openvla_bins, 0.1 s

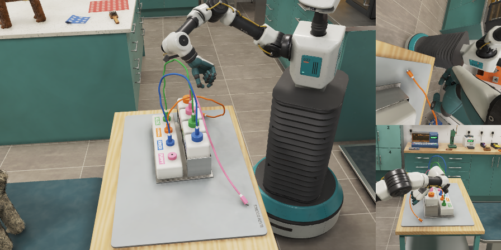R 78 -151 1527, 31 95 -7, 62 -15 77, 13, tips 18 27 106, 18 67 108, 6 44 74, -10 41 66, -21 40 59. Base. Camera 1741, -3 -82 -57

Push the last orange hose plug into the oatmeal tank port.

127 134 132 133 135 117 33 128 128 128 128 128 128 128 128 128 128 128 128 128 128 128 128 128 128
